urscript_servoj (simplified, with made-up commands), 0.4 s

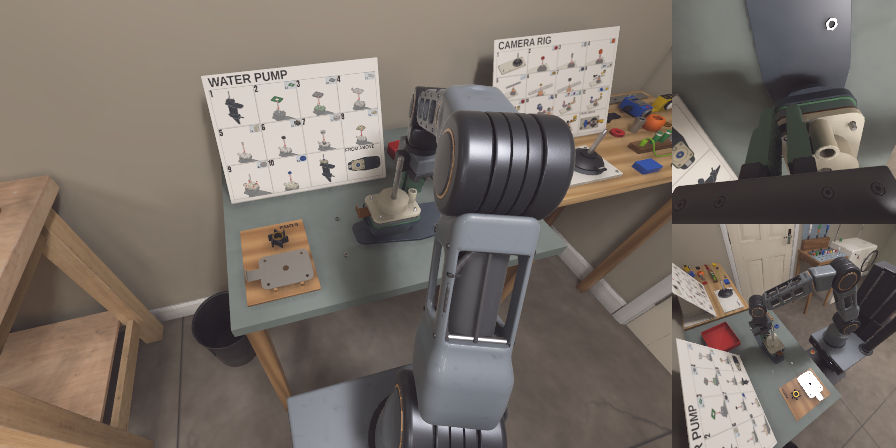R joints 20 24 92 1 66 -112, 506 -155 98, -2 3 -100, -100 -2 2, 9. Torso joints 424. Base. Head -14 49. Camera 16 147 590, 64 -16 -75, -25 -97 0
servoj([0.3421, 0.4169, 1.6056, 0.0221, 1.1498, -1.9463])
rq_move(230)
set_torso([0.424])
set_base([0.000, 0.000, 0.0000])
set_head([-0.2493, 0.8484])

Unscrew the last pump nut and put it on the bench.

servoj([0.3329, 0.4306, 1.5844, 0.0176, 1.1565, -2.3558])
rq_move(255)
set_base([0.000, 0.000, 0.0001])
